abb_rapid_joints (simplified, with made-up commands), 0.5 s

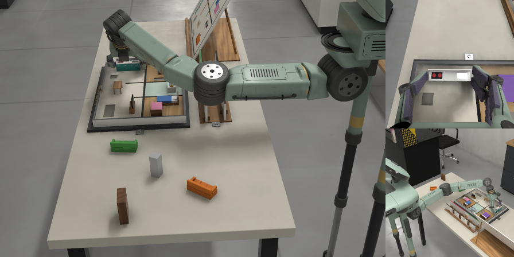R joints -9 90 74 59 76 77 41, 849 -353 43, 1 -57 -82, -100 -1 0, 93. Torso joints 555. Camera 661 1231 838, -1 -83 -56, -100 4 -3
MoveAbsJ [-9.5,90.0,73.7,58.6,75.9,77.1,41.3], v10, fine, tool0;
g_MoveTo 92.5;
Set_torso [554.6];

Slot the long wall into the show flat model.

MoveAbsJ [-11.2,94.4,71.5,61.5,73.6,80.5,37.7], v150, fine, tool0;
